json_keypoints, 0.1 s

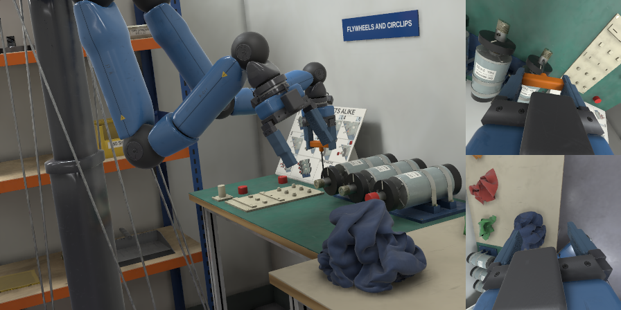R 506 -306 330, 43 -9 -90, -65 -72 -24, 94. L 494 447 198, 1 -1 -100, -83 56 -1, 75. Camera 595 -1547 562, -19 97 -18, 98 17 -11
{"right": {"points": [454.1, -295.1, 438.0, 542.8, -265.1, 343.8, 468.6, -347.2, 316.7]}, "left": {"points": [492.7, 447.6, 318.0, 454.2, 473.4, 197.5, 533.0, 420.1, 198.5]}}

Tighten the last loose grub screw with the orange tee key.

{"right": {"points": [454.3, -295.0, 437.9, 543.0, -264.9, 343.7, 468.8, -347.1, 316.6]}, "left": {"points": [491.8, 447.5, 320.6, 459.3, 471.9, 199.9, 528.1, 421.7, 201.3]}}
